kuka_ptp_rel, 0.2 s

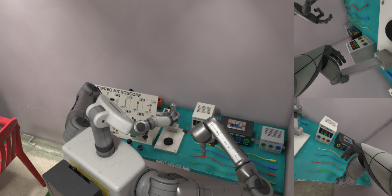R joints 53 46 -45 115 -141 91 -117, 585 -119 169, 1 0 -100, 100 0 1, 69, tips 12 8 134, 26 94 136, 7 94 135, -11 44 71. L joints 60 59 -100 111 -48 -60 52, 663 177 183, 94 29 -17, -31 94 -14, 42, tips 14 -21 134, 26 -80 136, 7 -80 135, -10 -43 69. Torso joints 738. Base. Camera -370 -643 1362, 56 55 -62, 66 -75 -7

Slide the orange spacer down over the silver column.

R: PTP_REL {A1 0.06, A2 -0.12, A3 -0.05, A4 0.00, A5 -0.06, A6 0.11, A7 0.06}
L: PTP_REL {A1 0.81, A2 0.80, A3 0.24, A4 1.37, A5 1.12, A6 0.10, A7 -0.82}
L: GRIP(41.9)
L: SET_ring({ring_x -0.3, ring_y 0.0, ring_z 1.1})
